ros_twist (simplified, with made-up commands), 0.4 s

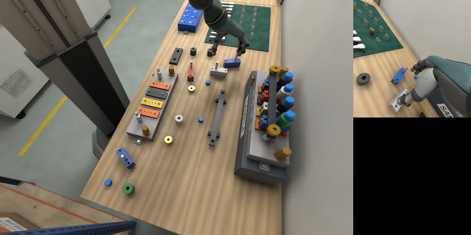R 438 393 92, 0 0 -100, 71 70 0, 79, tips 15 0 124, 22 94 126, 4 94 125. Base. Camera 679 -115 524, -37 34 -86, 73 68 -5

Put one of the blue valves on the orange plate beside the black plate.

twist: {linear: {x: 0.031, y: 0.093, z: -0.019}, angular: {x: 0.01, y: 0.03, z: 0.03}}
gripper: {position: 0.079}
thumb: {thumb_x: 0.000, thumb_y: 0.000, thumb_z: 0.000}
index: {index_x: 0.000, index_y: 0.000, index_z: 0.000}
middle: {middle_x: 0.000, middle_y: 0.000, middle_z: 0.000}
cmd_vel: {linear: {x: 0.000, y: 0.000}, angular: {z: 0.000}}
